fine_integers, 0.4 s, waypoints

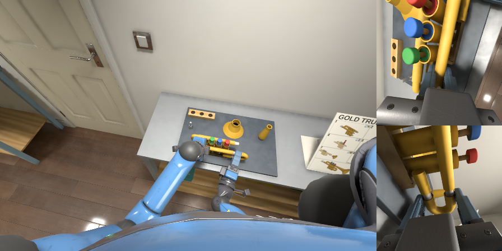R 367 -284 72, 82 -57 0, 0 0 100, 60. L 434 -138 89, 42 -36 -83, -78 32 -53, 18. Base. Camera 99 -12 831, 53 -9 -84, -16 -99 0
36700,-28397,7174,14327,7523,7546,6029,43440,-13757,8877,-15369,24035,-8253,1790,0,0,0

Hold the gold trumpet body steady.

37216,-27050,7217,14334,7525,7562,5367,43432,-13856,8850,-15355,24032,-8245,1069,-4,-4,-1
